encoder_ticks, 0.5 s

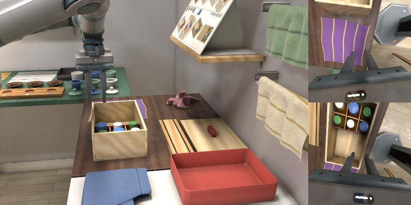R joints 115 18 -113 118 -74 67 -3, 475 -31 141, 0 -1 -100, -100 -10 0, 41. L joints 97 48 -96 128 93 -86 4, 477 210 115, 0 0 -100, -97 -24 0, 40. Torso joints 625. Base. Camera 476 -1122 532, 18 92 -35, 98 -19 0
3361,2252,762,3396,1201,2810,2012,41,3150,2591,957,3500,3108,1065,2088,40,625,0,0,2048

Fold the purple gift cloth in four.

3330,2092,782,3294,1207,2791,2153,41,3101,2729,914,3495,3026,1101,1761,40,627,0,0,2048
